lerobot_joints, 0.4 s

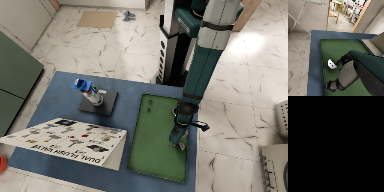R joints 40 57 91 4 44, 560 -373 878, 26 32 -91, 25 -93 -26, 37, tips 15 11 125, 15 82 126, 7 43 74. Torso joints 733. Base. Camera 562 -524 1582, -39 10 -91, 41 91 -7
{"j1.pos": 39.9, "j2.pos": 56.6, "j3.pos": 91.2, "j4.pos": 4.0, "j5.pos": 43.8, "grip.pos": 39, "thumb_x.pos": 14.9, "thumb_y.pos": 10.9, "thumb_z.pos": 124.7, "index_x.pos": 15.2, "index_y.pos": 82.2, "index_z.pos": 125.6, "middle_x.pos": 6.5, "middle_y.pos": 43.5, "middle_z.pos": 74.0, "t1.pos": 732.8, "forward.pos": 0.0, "left.pos": 0.0, "turn_left.pos": 0.0}

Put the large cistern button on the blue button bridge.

{"j1.pos": 39.7, "j2.pos": 54.2, "j3.pos": 90.6, "j4.pos": 6.2, "j5.pos": 34.5, "grip.pos": 33, "thumb_x.pos": 14.9, "thumb_y.pos": 14.0, "thumb_z.pos": 124.7, "index_x.pos": 15.2, "index_y.pos": 79.2, "index_z.pos": 125.6, "middle_x.pos": 5.5, "middle_y.pos": 43.5, "middle_z.pos": 74.0, "t1.pos": 732.8, "forward.pos": 0.0, "left.pos": 0.0, "turn_left.pos": 0.0}
